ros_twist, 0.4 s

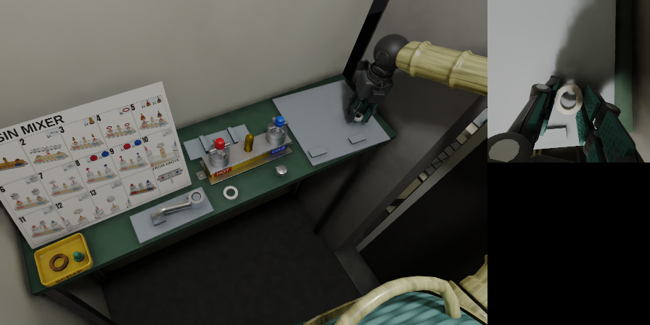R 703 -453 46, 0 0 -100, -28 -96 0, 33. Base. Camera 147 155 832, 50 -22 -84, -29 -95 8

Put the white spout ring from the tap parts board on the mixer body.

twist: {linear: {x: -0.018, y: 0.130, z: 0.169}, angular: {x: 0.00, y: -0.01, z: 0.53}}
gripper: {position: 0.033}
cmd_vel: {linear: {x: 0.000, y: 0.000}, angular: {z: 0.000}}
